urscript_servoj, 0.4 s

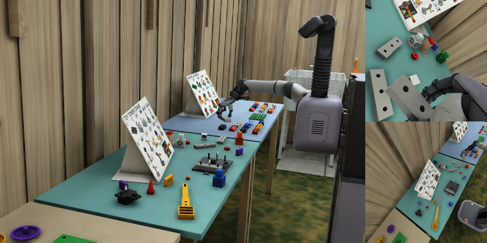R joints 112 77 60 57 -50 -64 -60, 493 -503 118, 1 0 -100, 87 49 0, 27, tips 13 19 104, 19 58 105, 6 58 105, -9 36 47. Torso joints 659. Base. Camera 131 1692 651, 25 -94 -25, -96 -27 4
servoj([1.9608, 1.3508, 1.0483, 0.9984, -0.8759, -1.1156, -1.0408])
rq_move(170)
set_thumb([0.013, 0.019, 0.104])
set_index([0.019, 0.058, 0.105])
set_middle([0.006, 0.058, 0.105])
set_ring([-0.009, 0.036, 0.047])
set_torso([0.659])
set_base([0.000, 0.000, 0.0000])

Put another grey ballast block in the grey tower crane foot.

servoj([1.9597, 1.3491, 1.0483, 0.9954, -0.8745, -1.1169, -1.0417])
rq_move(217)
set_thumb([0.015, 0.037, 0.100])
set_index([0.019, 0.050, 0.103])
set_middle([0.005, 0.049, 0.102])
set_base([-0.001, 0.016, -0.0373])
